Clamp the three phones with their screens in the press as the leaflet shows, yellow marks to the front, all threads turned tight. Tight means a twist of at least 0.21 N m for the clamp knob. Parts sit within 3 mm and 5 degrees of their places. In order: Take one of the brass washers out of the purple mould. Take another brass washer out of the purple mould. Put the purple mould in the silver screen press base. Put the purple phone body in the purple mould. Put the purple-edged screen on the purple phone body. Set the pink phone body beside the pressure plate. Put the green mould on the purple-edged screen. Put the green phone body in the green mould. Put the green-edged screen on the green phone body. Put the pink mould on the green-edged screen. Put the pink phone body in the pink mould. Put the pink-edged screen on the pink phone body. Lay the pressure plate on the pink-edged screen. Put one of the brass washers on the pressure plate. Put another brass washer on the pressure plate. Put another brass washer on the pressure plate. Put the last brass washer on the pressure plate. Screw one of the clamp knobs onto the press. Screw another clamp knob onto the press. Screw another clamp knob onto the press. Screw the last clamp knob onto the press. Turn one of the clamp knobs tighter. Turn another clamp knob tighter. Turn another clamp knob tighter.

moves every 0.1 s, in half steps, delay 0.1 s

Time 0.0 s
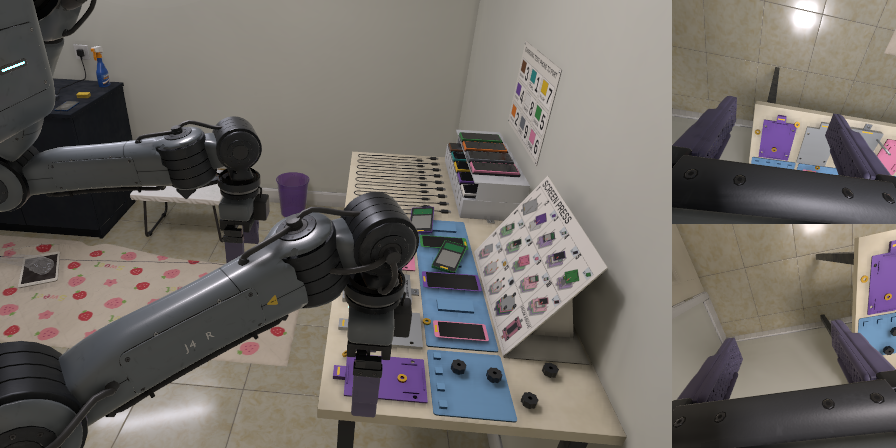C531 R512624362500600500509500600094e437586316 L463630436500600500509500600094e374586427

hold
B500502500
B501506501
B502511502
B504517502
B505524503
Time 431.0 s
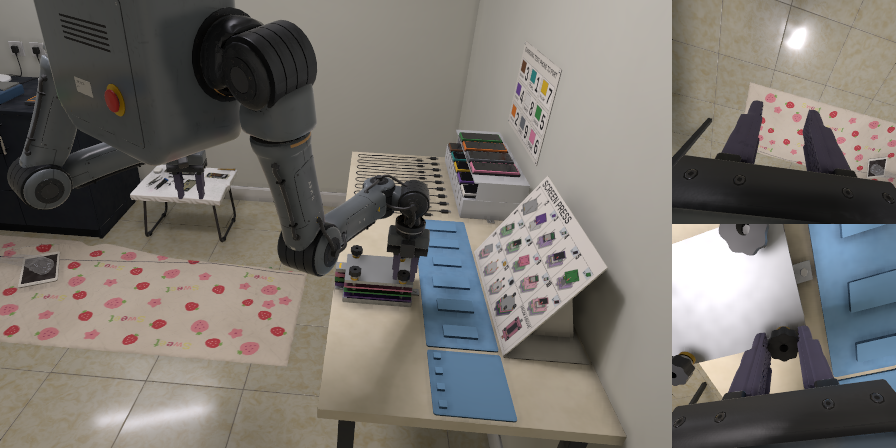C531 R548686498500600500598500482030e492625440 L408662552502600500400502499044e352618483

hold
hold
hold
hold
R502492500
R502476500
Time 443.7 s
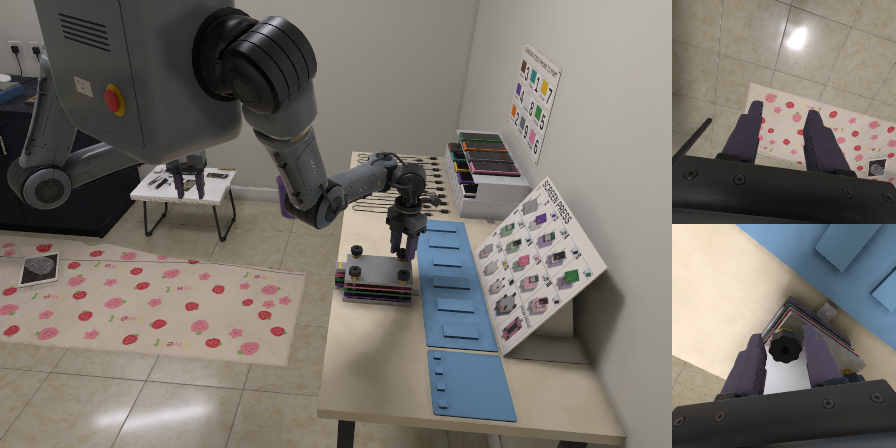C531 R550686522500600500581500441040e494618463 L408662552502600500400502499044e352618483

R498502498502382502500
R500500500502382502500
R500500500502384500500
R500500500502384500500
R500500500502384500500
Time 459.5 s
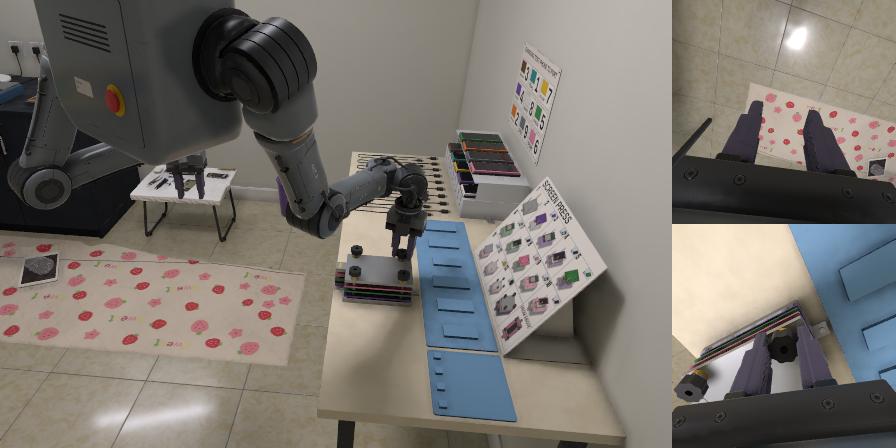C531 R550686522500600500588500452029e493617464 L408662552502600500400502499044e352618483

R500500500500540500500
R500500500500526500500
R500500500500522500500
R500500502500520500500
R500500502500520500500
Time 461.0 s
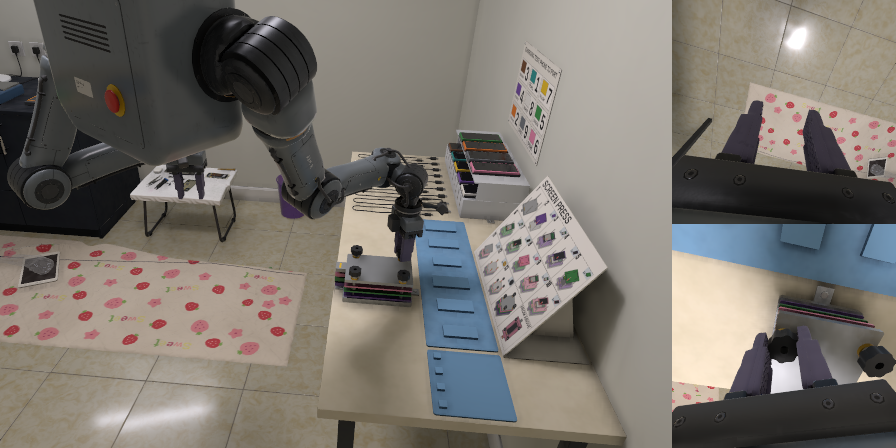C531 R550686522500600500526500403029e491613472 L408662552502600500400502499044e352618483

R500500502500504500500
hold
hold
R500500502500500500511
hold
hold
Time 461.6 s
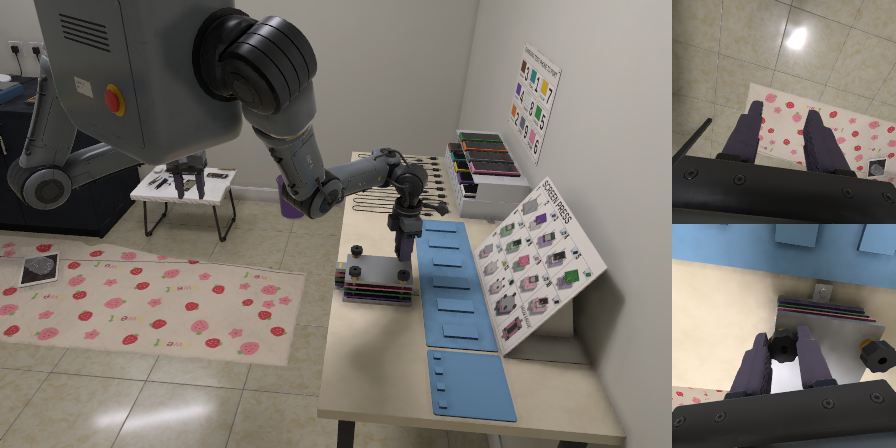C531 R550686522500600500522500403029e491613472 L408662552502600500400502499044e352618483

hold
hold
hold
R500500498500488500500
R500500500500448500500
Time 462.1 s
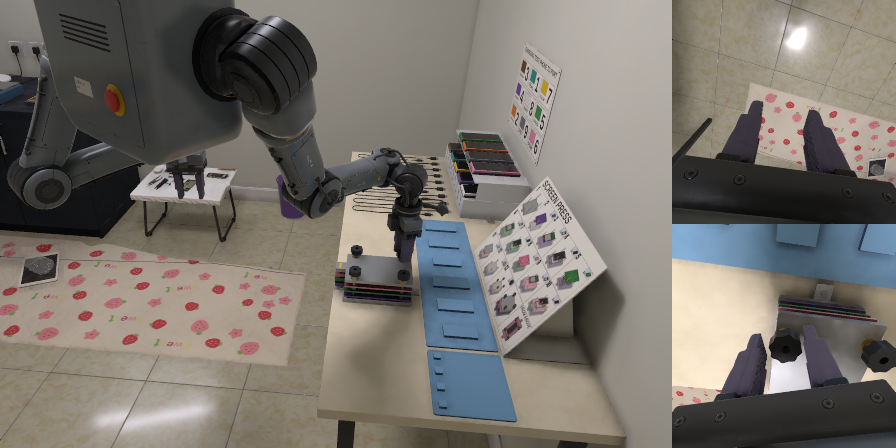C531 R550686522500600500526500403040e491613472 L408662552502600500400502499044e352618483

R500500500500412500500
R500500498502400500500e511524455
R500502498502398502500
R500500498500398500500
R500498502500398500500
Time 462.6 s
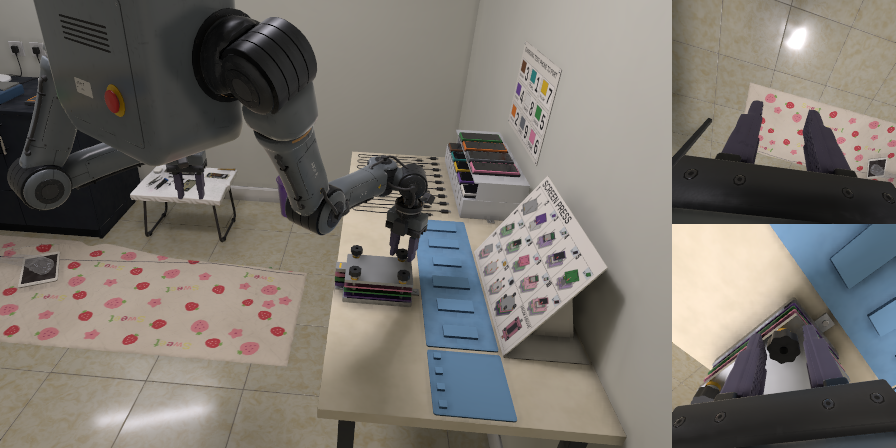C531 R550686522500600500592500462040e494618462 L408662552502600500400502499044e352618483

R498500500502398500500
R500500500502398500500
R500502500502398500500
R500500500502398500500
R500500500500398500500
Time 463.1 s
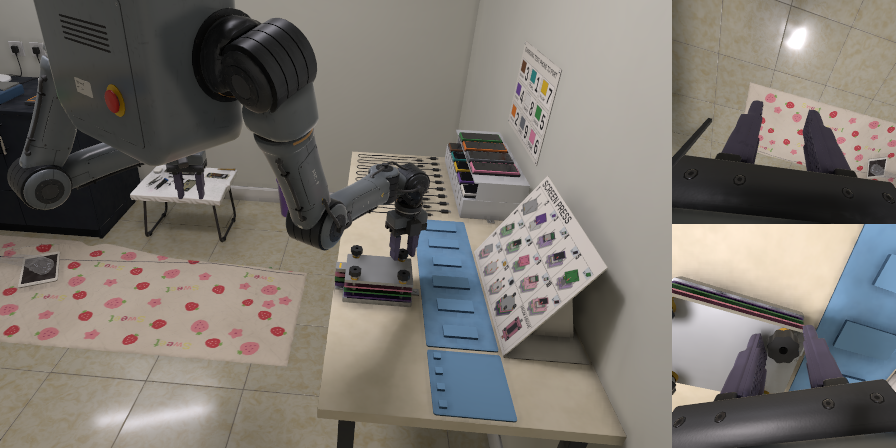C531 R550686522500600500583500556040e494621454 L408662552502600500400502499044e352618483

R500500500500412500500
R500500500502450500500
R500500500
hold
hold
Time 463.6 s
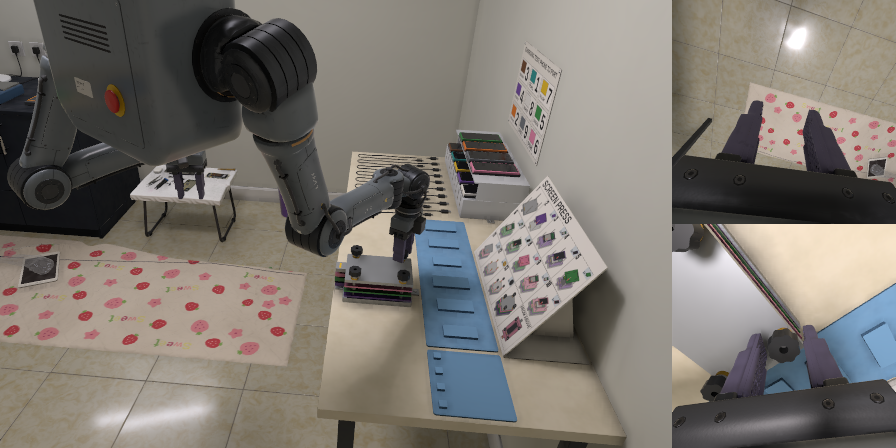C531 R550686522500600501553500585040e494622452 L408662552502600500400502499044e352618483

hold
R500500500500500500482
hold
hold
hold
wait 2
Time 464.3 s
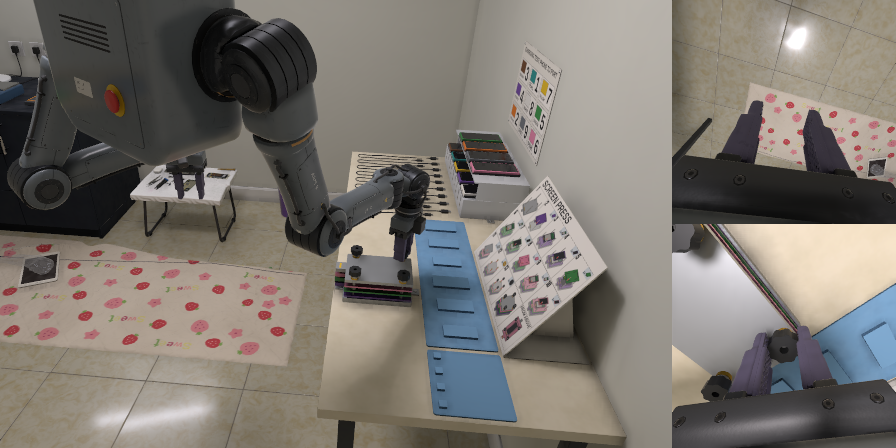C531 R550686522500600500553500585029e494622452 L408662552502600500400502499044e352618483

R502500500500502500500
R502500500500518500504
R502500502500540500500
R502500502500554500500
R502500502500558500500
R500500502500490500490
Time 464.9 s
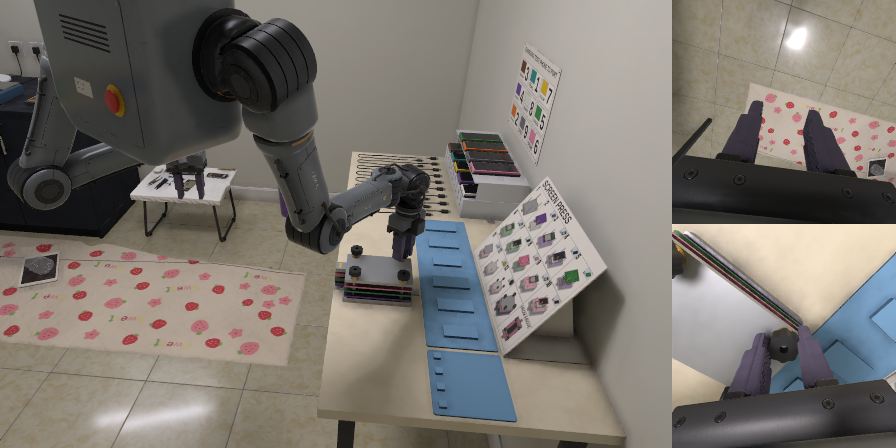C531 R550686522500600500578500562031e494621454 L408662552502600500400502499044e352618483

hold
hold
hold
hold
R502500500500508500500
R502500500500516500500
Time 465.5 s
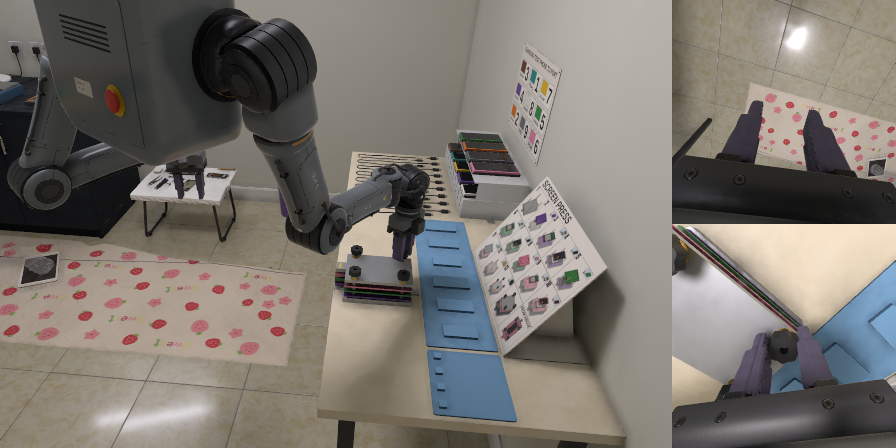C531 R550686522500600500569500572029e494622453 L407662552502600500400502499044e352618483

R502500500500520500500
R500500500500522500500
R500500502500522500500
R500500502500520500500
R502500500500514500500
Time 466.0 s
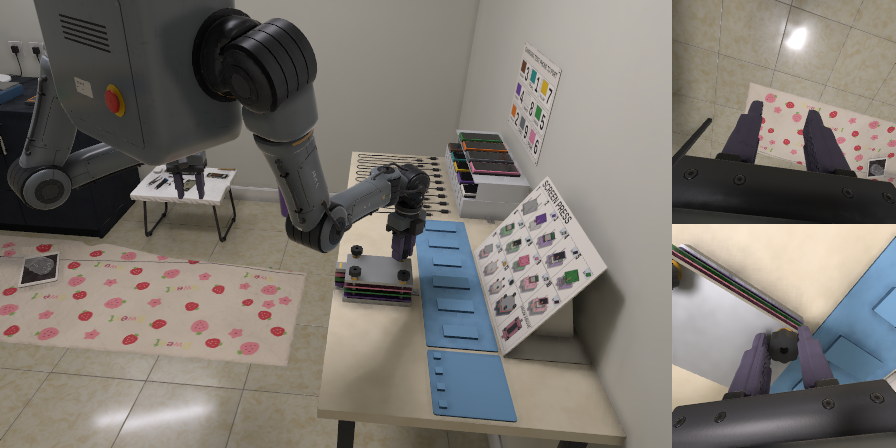C531 R550686522499600500580500560030e494621454 L408662552502600500400502499044e352618483

hold
hold
R502500500500504500511
hold
hold
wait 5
